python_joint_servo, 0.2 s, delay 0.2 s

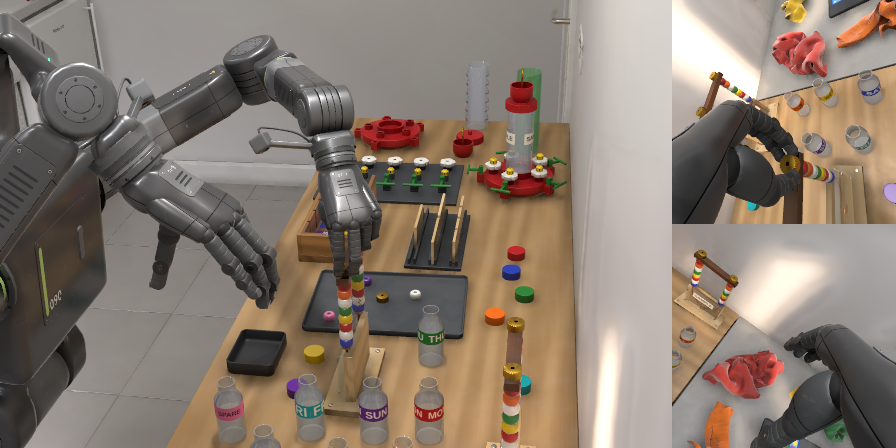R joints 134 59 -78 99 -87 103 -140, 435 -303 433, 0 0 -100, 100 0 0, 96, tips 15 -12 123, 21 106 124, 4 106 125, -13 107 122, -28 104 102. L joints 120 39 -100 99 112 -57 -4, 487 68 247, -1 1 -100, -47 88 1, 14, tips 14 -31 124, 24 -59 125, 6 -61 125, -10 -41 57, -21 -41 52. Torso joints 235. Base. Camera 745 -1080 914, -20 87 -46, 98 20 -5
right.servo_j([2.331, 1.022, -1.355, 1.721, -1.526, 1.799, -2.438])
right.gripper.move(0.096)
right.move_thumb(0.015, -0.012, 0.123)
right.move_index(0.021, 0.106, 0.124)
right.move_middle(0.004, 0.106, 0.125)
right.move_ring(-0.013, 0.107, 0.122)
right.move_little(-0.028, 0.104, 0.102)
left.servo_j([2.098, 0.684, -1.739, 1.733, 1.955, -0.993, -0.064])
left.gripper.move(0.014)
left.move_thumb(0.014, -0.031, 0.124)
left.move_index(0.024, -0.059, 0.125)
left.move_middle(0.006, -0.061, 0.125)
left.move_ring(-0.010, -0.041, 0.057)
left.move_little(-0.021, -0.041, 0.052)
torso.move(0.235)
base.move(0.000, 0.000, 0.000)

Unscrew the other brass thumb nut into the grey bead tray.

right.servo_j([2.334, 1.020, -1.355, 1.717, -1.526, 1.801, -2.440])
left.servo_j([2.345, 0.581, -1.964, 1.916, 1.561, -1.022, 1.031])
left.gripper.move(0.000)
left.move_thumb(0.017, -0.047, 0.119)
left.move_index(0.023, -0.053, 0.123)
left.move_middle(0.006, -0.053, 0.122)
left.move_ring(-0.010, -0.042, 0.057)
left.move_little(-0.021, -0.042, 0.051)
torso.move(0.233)
